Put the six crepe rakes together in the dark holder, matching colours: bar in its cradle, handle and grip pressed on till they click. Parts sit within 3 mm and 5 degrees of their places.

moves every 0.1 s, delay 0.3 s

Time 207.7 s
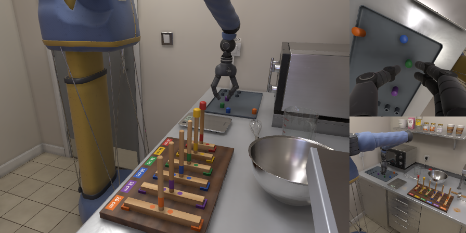C522 R568606586499600500400499502033t500472676i515527678m485528678e522467503

R500512501t500504500m500495500
R499506501t500504500i500496500m500495500
Rt500504500i500495500m500495500
Rt500504500m500495500
Rt500504500i500495500m500495500
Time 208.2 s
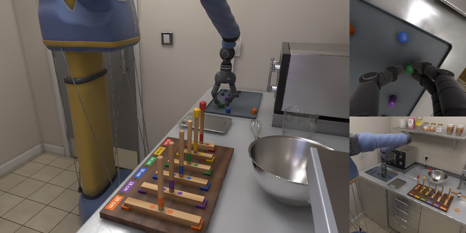C522 R568616587499600500400499502020t500478676i515520678m485520678e523473506

R499497501t500501500i500499500m500499500
R499490500t500509496i500493497m500493497
R498481498t500520490i500485493m500485493
R495470489t500530484i500477489m500476489
R491462478t500530484i500477489m500476489
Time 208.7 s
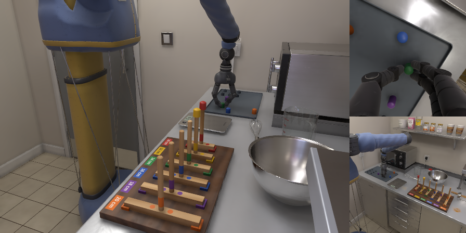C522 R567616587499600500400499502014t500480677i515517678m485517679e523473506

R486465465i500476489
R482473455t500528485e472479462
R481479451e469481461
R482479451e467482462
R481481451
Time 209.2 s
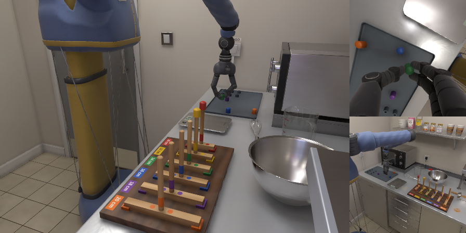C522 R563601575500600500400500502008t500484675i515516677m485514677e516463495

R481480450
R480480450
R481479450e460485468
R481480451e459485470
R481480451e457487471
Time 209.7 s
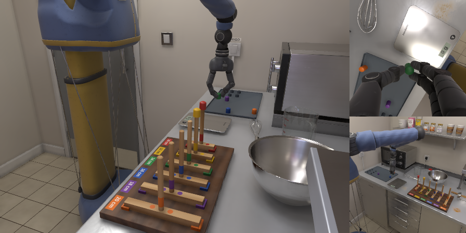C522 R554591548500600501400500502008t500484675i515516677m485514677e498454474

R481480451e456490472
R481479451e455490474
R481479450e456492477
R481480450e456494479
R481480451e456494481
